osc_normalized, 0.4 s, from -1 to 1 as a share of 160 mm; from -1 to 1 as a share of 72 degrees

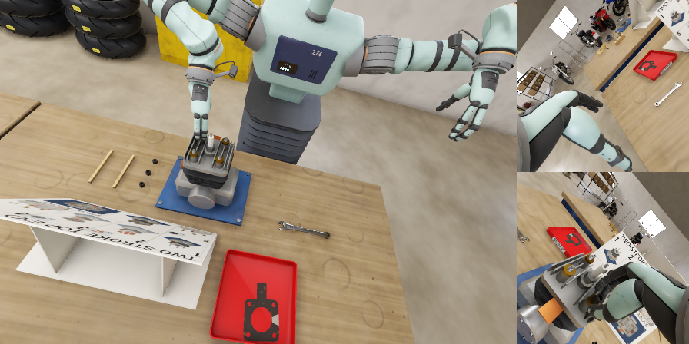R 453 -231 227, 9 2 -100, 98 16 9, 22, tips 13 22 104, 20 57 106, 5 56 105. L 392 330 396, 0 0 -100, -100 0 0, 81, tips 13 10 103, 18 -89 104, 3 -90 105. Base. Camera 871 -115 665, -60 8 -79, -14 97 20

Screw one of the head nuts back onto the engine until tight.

[0.000, -0.001, -0.002, -0.006, 0.019, 0.009, 0.71, 0.002, 0.034, 0.000, 0.000, -0.044, 0.000, 0.000, -0.025, 0.006, -0.003, -0.002, 0.002, 0.000, 0.000, 0.000, -1.00, 0.000, 0.000, 0.000, 0.000, 0.000, 0.000, 0.000, 0.000, 0.000, 0.000, 0.000, 0.000]
